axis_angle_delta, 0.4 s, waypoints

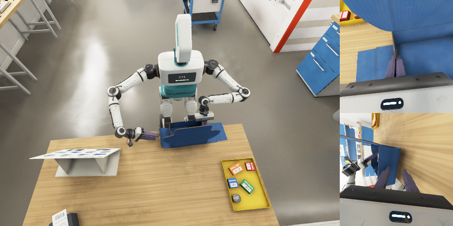R 500 -226 854, -5 85 -52, 3 -52 -85, 46. L 491 140 828, 59 3 -81, 5 -100 0, 2. Base. Camera 1017 -133 1960, -54 2 -84, 7 100 -2

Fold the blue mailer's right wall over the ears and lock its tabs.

right position: -0.6 5.1 0.0; rotation: -0.96 -0.26 0.10 1.3
left position: 0.1 0.0 -0.2; rotation: 0.74 0.32 -0.59 0.7; gripper: 0.0
base: 0.0 0.0 0.0
